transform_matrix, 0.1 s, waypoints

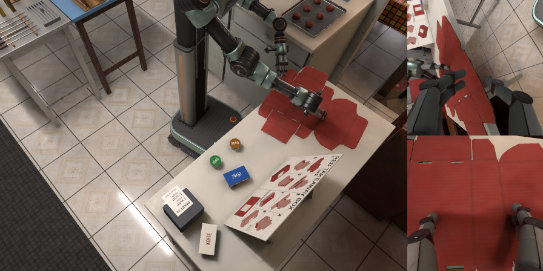R 573 5 859, 4 53 -85, 100 -1 4, 126, tips 0 -77 144, 12 74 147, -12 76 146. L 351 134 863, 49 -61 -62, -39 48 -78, 34, tips 0 26 146, 12 -24 147, -12 -25 147. Base. Camera 587 -953 2024, -27 41 -87, 83 56 1
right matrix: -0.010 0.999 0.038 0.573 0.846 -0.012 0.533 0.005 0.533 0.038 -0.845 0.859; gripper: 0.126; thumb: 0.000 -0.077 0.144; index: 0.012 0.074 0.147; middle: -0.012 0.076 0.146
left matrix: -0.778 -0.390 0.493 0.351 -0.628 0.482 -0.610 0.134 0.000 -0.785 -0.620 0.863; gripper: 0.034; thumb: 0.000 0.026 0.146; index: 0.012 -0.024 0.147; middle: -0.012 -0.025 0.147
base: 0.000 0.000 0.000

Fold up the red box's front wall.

right matrix: -0.013 0.999 0.046 0.572 0.846 -0.014 0.533 0.004 0.533 0.046 -0.845 0.849; gripper: 0.121; thumb: 0.000 -0.065 0.149; middle: -0.012 0.072 0.147
left matrix: -0.773 -0.402 0.492 0.366 -0.635 0.481 -0.604 0.127 0.006 -0.779 -0.627 0.850; index: 0.012 -0.025 0.147
base: 0.000 0.001 0.000
